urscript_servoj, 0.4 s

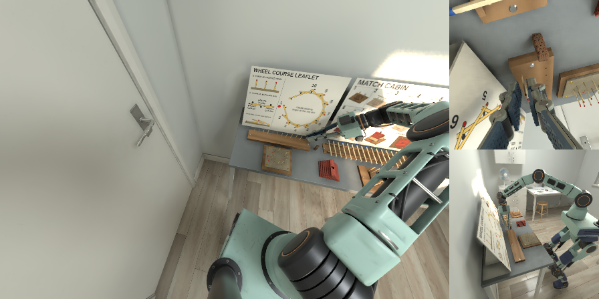R joints 25 65 16 61 22 80 -129, 593 4 55, -20 67 -71, -96 -27 1, 12. Torso joints 326. Camera -18 168 649, 48 26 -84, 47 -88 0
servoj([0.4318, 1.1368, 0.2873, 1.0645, 0.3925, 1.4046, -2.2500])
rq_move(233)
set_torso([0.326])

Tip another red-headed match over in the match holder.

servoj([0.4311, 1.1436, 0.2871, 1.0628, 0.3914, 1.3988, -2.2527])
rq_move(255)
